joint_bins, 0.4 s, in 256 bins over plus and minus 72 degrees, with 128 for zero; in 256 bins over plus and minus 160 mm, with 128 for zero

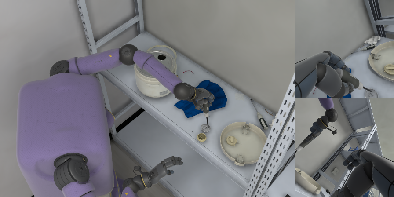R joints 43 62 -82 134 -62 -73 105, 457 -217 123, 90 9 -42, 42 4 91, 68, tips 17 -2 106, 26 82 106, 7 82 106. L joints 112 -1 -114 61 73 -72 100, 660 19 185, 14 -7 -99, -86 -50 -9, 21, tips 16 -21 105, 26 -58 106, 7 -58 106. Torso joints 354. Camera 282 -862 1445, 8 61 -79, 98 -20 -6

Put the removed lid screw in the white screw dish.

128 128 128 128 128 128 128 212 128 128 128 128 128 128 128 128 128 126 128 132 129 124 125 129 20 128 128 128 128 128 128 128 128 128 128
